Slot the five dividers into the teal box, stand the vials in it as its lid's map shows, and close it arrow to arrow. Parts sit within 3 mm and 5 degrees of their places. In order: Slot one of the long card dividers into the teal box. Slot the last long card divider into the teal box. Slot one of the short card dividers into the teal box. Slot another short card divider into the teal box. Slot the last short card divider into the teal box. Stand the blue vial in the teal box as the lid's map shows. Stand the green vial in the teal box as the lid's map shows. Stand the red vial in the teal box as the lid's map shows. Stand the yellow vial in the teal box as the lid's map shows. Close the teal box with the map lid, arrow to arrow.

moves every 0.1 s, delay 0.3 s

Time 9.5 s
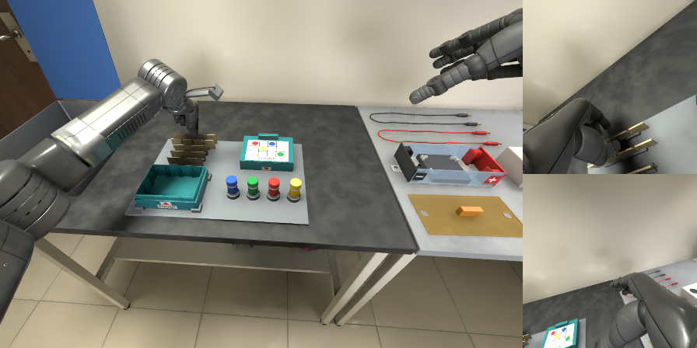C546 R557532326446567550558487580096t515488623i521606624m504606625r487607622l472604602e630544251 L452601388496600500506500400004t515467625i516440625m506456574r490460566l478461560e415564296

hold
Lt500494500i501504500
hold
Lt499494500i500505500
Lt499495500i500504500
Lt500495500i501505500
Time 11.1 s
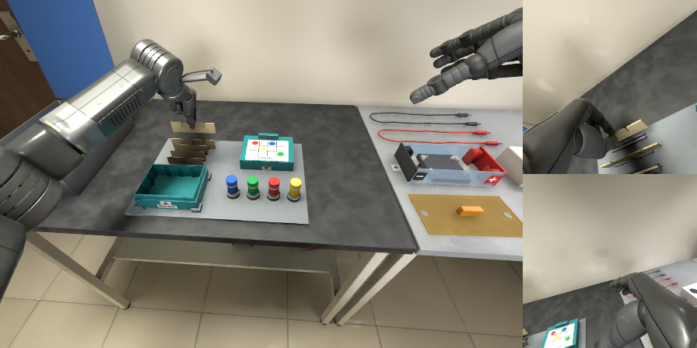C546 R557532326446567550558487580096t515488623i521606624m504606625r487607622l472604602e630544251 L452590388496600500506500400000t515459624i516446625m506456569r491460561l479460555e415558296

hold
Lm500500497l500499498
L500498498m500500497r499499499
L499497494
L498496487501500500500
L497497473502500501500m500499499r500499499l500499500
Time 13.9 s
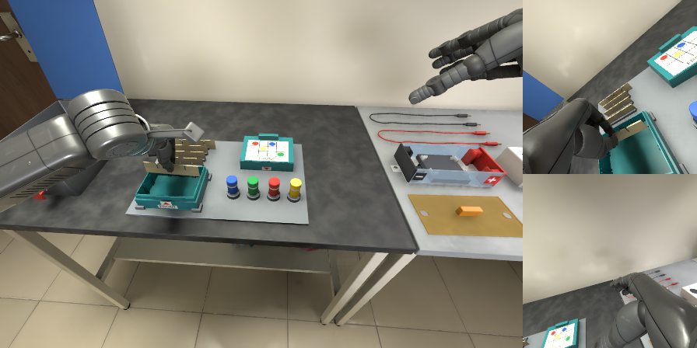C546 R557532326446567550558487580096t515488623i521606624m504606625r487607622l472604602e630544252 L449590343492599509505509401000t515459624i516447625m506455562r490458556l478458551e387564278

L498504499500500496500
L497506499500500497500
L498505499500500498500
hold
hold
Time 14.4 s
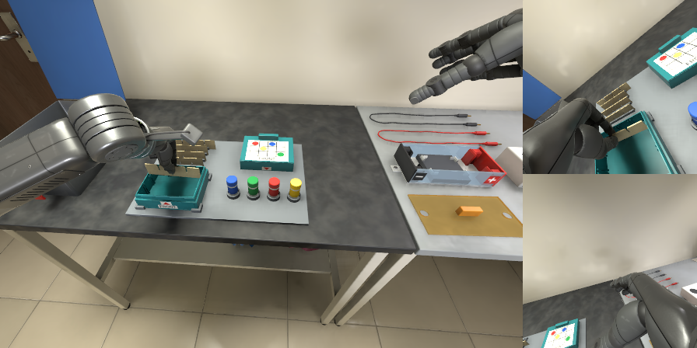C546 R557532326446567550558487580096t515488623i521606624m504606625r487607622l472604602e630544252 L449592343496600509506509401000t515459624i516446625m506455562r490458556l478458551e386565276

hold
L499503499
L499507499
L500512499
L500513499
L500512499e499502499
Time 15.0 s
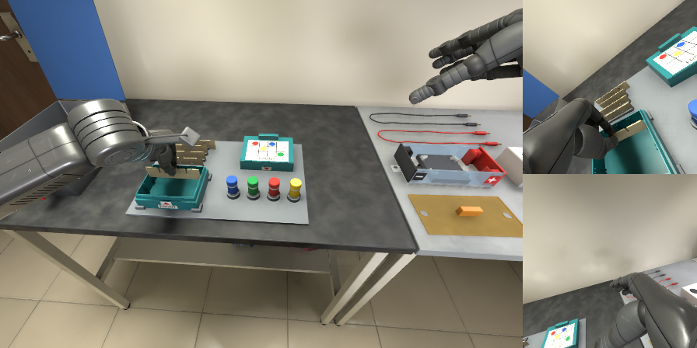C546 R557532326446567550558487580096t515488623i521606624m504606625r487607622l472604602e630544252 L449594343497600509506509401000t515459624i516446625m506455562r490458556l478458551e385566276

L499509499
hold
L500501499
hold
hold
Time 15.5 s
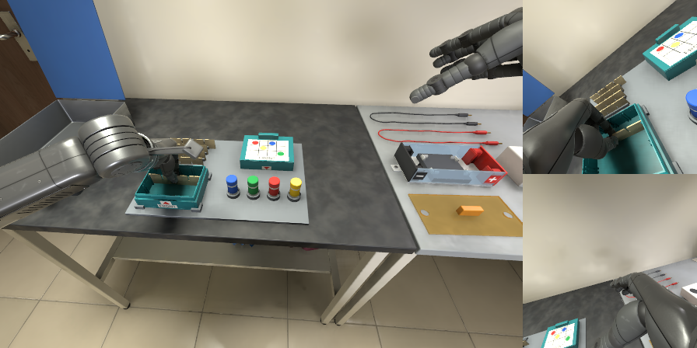C546 R557532326446567550558487580096t515488623i521606624m504606625r487607622l472604602e630544252 L449599343497600509506509401000t515459624i516447625m506455562r490458556l478458551e384567274

Lt501496499i501504499
Lt501500500i500501500
Lt500501500i500499500
Lt500502500i500498500
Lt500502500i500498500
Lt500503500i499497500
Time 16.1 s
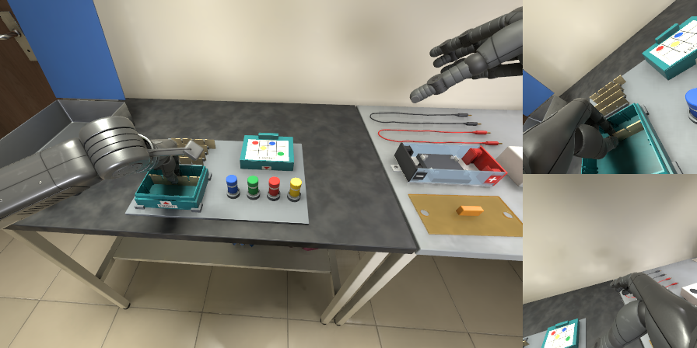C546 R557532326446567550558487580096t515488623i521606624m504606625r487607622l472604602e630544252 L449599343497600509506509401000t515460625i516446626m506455562r490458556l478458551e385568275

Lt500506500i499495500m500501504r500500503l501502502
Lr500501504l501503503
Lm500501508r500503504l500502505
Lm500500505r500501505
Lm500499504r500500504l500500503
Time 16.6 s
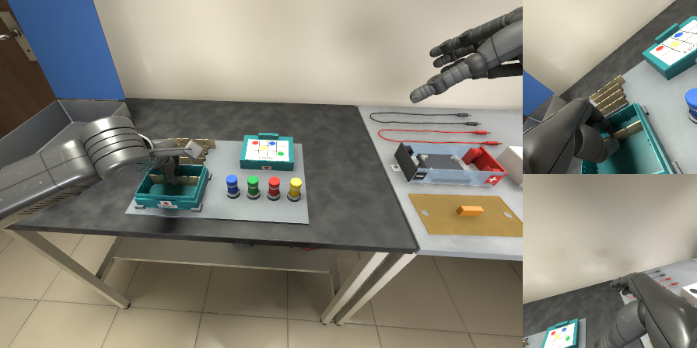C546 R557532326446567550558487580096t515488623i521606624m504606625r487607622l472604602e630544252 L449599343497600509506509401003t515466625i516441625m506456566r490458559l479460553e385568275

Lm500500502r500499503
Lm500500502r500500502l501500502
Lm500500502r500500502
Ll500500502
Lm500500501l500500501
L500496499m500501501
L500489499
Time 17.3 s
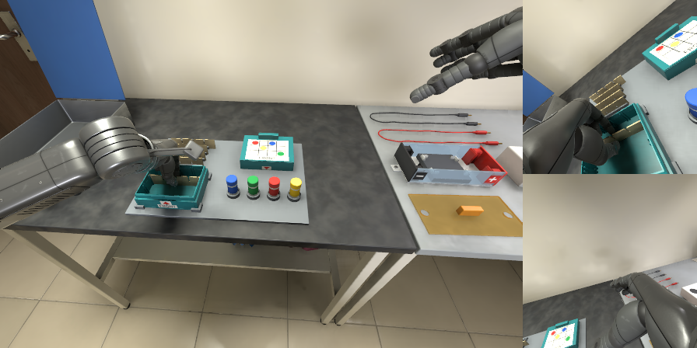C546 R557532326446567550558487580096t515488623i521606624m504606625r487607622l472604602e630544252 L449599343497600509506509401004t515467625i516439626m507456573r490460566l479461559e385568275

L500483502
L500481508499500500500
L501486521498500500500
L502490538497500500500
L503495550497500500500
L503497557497500500500e533493527
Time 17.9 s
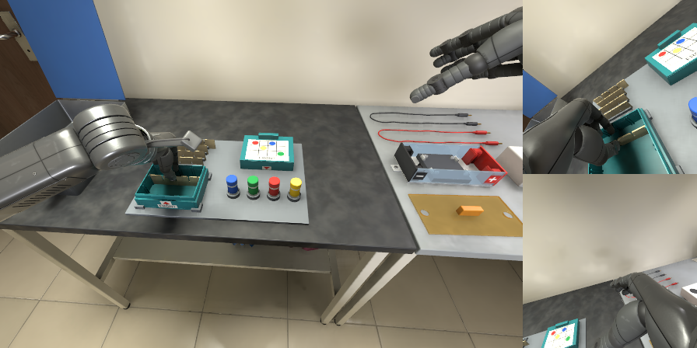C546 R557532326446567550558487580096t515488623i521606624m504606625r487607622l472604602e630544252 L449594345497600508506508400004t515467625i516439626m507457574r490459566l479461559e387565277

L503499558497500500500e536492527
L502501556497500500500e540492527
L502505545498500501500e535496521
L501507530
L500507514500500500500
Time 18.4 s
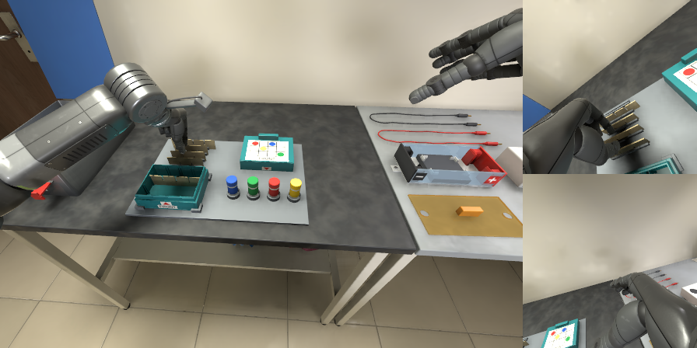C546 R557532326446567550558487580096t515488623i521606624m504606625r487607622l472604602e630544252 L451593370497600501506501400004t515467625i516439626m507457574r490459566l479461559e403562290

L499504504
L499501500
hold
hold
L499504499501500500500
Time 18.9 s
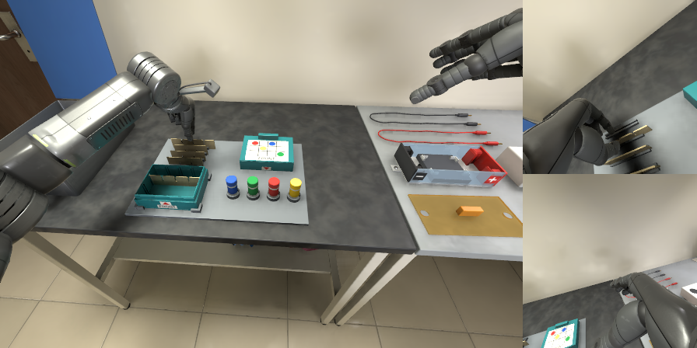C546 R557532326446567550558487580096t515488623i521606624m504606625r487607622l472604602e630544251 L452595381496600499506499400004t515467625i516439626m507457574r490459566l479461559e409562294

L499509499
L499512499
L499510499
L499507499
hold
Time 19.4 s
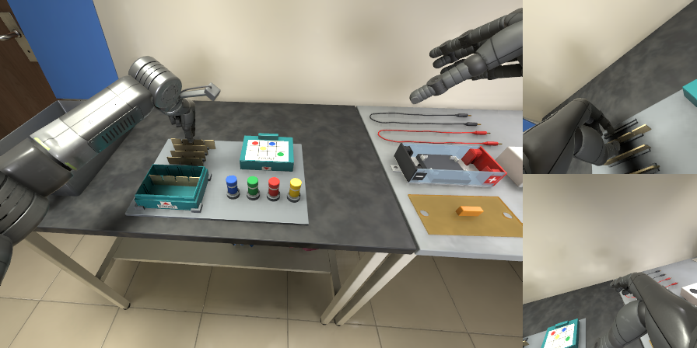C546 R557532326446567550558487580096t515488623i521606624m504606625r487607622l472604602e630544251 L451598381496600500506500400004t515467625i516439626m507457574r490459566l479461559e409564293

hold
hold
Lt500494500i500506500
hold
Lt500494500i501506500
Lt500495500i501506500
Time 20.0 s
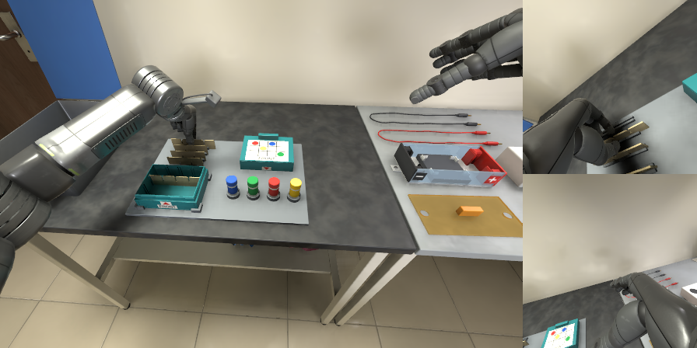C546 R557532326446567550558487580096t515488623i521606624m504606625r487607622l472604602e630544251 L451601381496600500506500400002t515466625i516441626m507457574r490459566l479461559e409565293

L500496499t500498499i500503499
L500491499t501495498i501506498m500500499r500500499l500500499
L500482499t501491496i501507496m500500497r500500497l501500497
L499472499t501489496i501505497
L499470499t501486497i501509497m500500497r500500497l501499497
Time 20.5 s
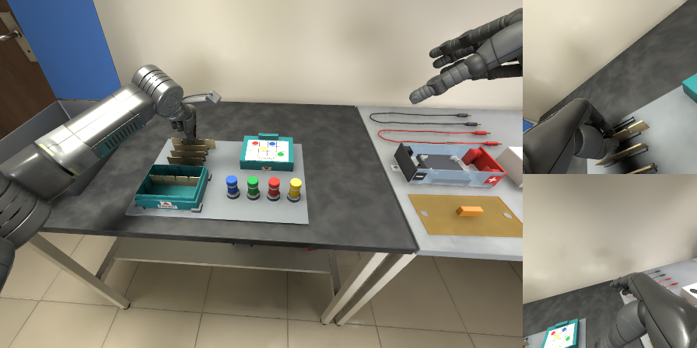C546 R557532326446567550558487580096t515488623i521606624m504606625r487607622l472604602e630544251 L452600381496600500506500400000t515462625i517449625m507457574r490459566l479461559e409564293

L500475499t501489497i502510497m500500497r500500497
L500485499t501491498m500500497l500500498
Lm500500497r500500497l500500498
hold
Lm500500497r500499497l500499498
